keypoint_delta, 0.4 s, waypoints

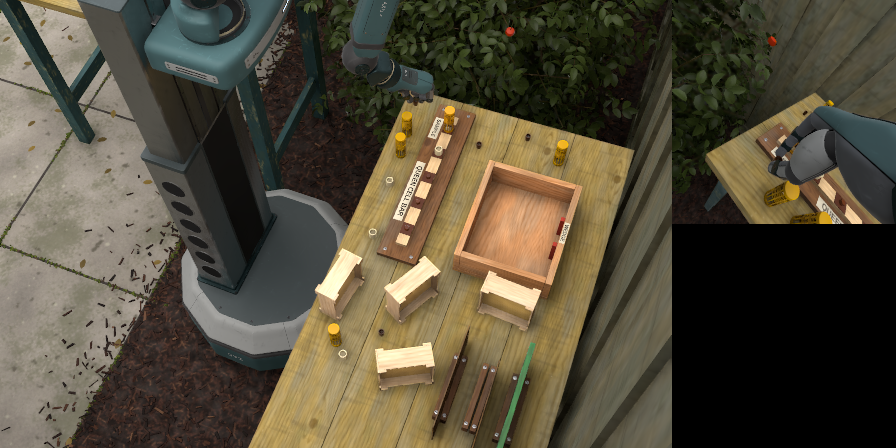R 63 1576 1192, 2 99 16, 100 0 -9, 2, tips 15 34 124, 16 58 126, 6 44 72. Camera 1662, -7 87 48, 100 8 0

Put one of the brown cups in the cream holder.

R532475444501502474492502474t500502499i500498500m500500500
